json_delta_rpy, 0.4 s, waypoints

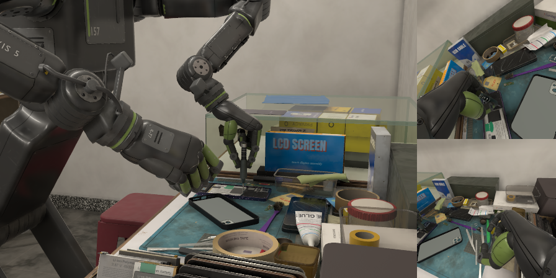R 370 -243 135, 0 65 -76, 100 0 0, 16, tips 17 25 107, 17 69 108, 6 44 74, -10 40 66, -21 39 59. L 387 61 86, 5 -7 -100, -98 -21 -3, 2, tips 17 -34 124, 16 -56 126, 6 -45 62, -10 -44 55, -20 -38 54. Base. Camera 609 -901 349, -29 93 -21, 95 30 -1

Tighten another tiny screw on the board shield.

{"right": {"position": {"x": -0.4, "y": -0.1, "z": 0.1}, "rotation": {"roll": -0.1, "pitch": 0.4, "yaw": -0.1}, "thumb": {"thumb_x": 0.2, "thumb_y": -0.6, "thumb_z": 0.0}, "index": {"index_x": 0.2, "index_y": 0.6, "index_z": 0.1}, "middle": {"middle_x": 0.0, "middle_y": 0.8, "middle_z": -1.3}, "little": {"little_x": -0.2, "little_y": 0.5, "little_z": -0.4}}, "left": {"position": {"x": 1.4, "y": 0.1, "z": 8.1}, "rotation": {"roll": 0.1, "pitch": 0.1, "yaw": 7.3}, "grip": 0.00, "thumb": {"thumb_x": 0.9, "thumb_y": -18.1, "thumb_z": -6.0}, "index": {"index_x": 3.9, "index_y": 19.3, "index_z": -8.1}, "middle": {"middle_x": 0.0, "middle_y": 0.0, "middle_z": -0.1}, "ring": {"ring_x": -0.2, "ring_y": -0.1, "ring_z": -0.3}, "little": {"little_x": 0.6, "little_y": 0.0, "little_z": 0.1}}, "base": {"forward": 0.2, "left": 0.0, "turn_left": 0.0}}
